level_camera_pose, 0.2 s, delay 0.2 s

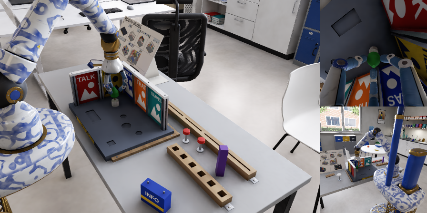R -192 625 1124, 1 100 0, 45 0 89, 37, tips 0 -27 147, 23 13 146, -23 13 146. Base. Camera 735, 1 54 84, 100 -2 0
R452656531501600500545500589037t500500500i500500500m500500500 B500500500

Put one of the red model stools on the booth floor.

R459638526501600500545500589050t500494500i506503500m495503500
